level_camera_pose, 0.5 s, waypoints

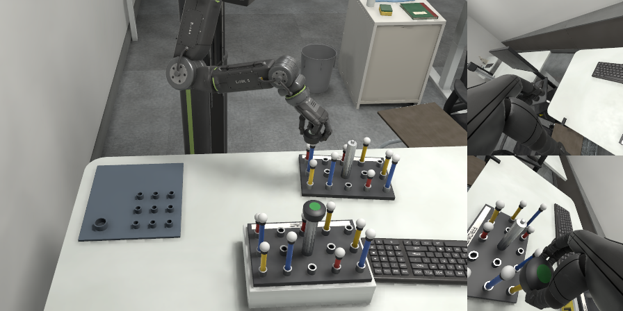R 224 771 1010, -1 100 0, 91 1 -41, 42, tips 13 10 104, 20 65 105, 5 65 105, -9 36 47, -18 35 43. L 464 344 1149, 0 100 0, -89 0 46, 81, tips 13 10 103, 18 -89 104, 3 -90 105, -11 -90 102, -24 -88 86. Base. Camera 957, 0 64 76, 100 -1 0
R556693502499600500591501459042t500500500i500500500m500500500r500500500l500500500 L616586537500600500411500546081t500500500i500500500m500500500r500500500l500500500 B500500500

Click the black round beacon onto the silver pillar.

R586694507500600500598500479028t500522496i499489498m500488497l501499501
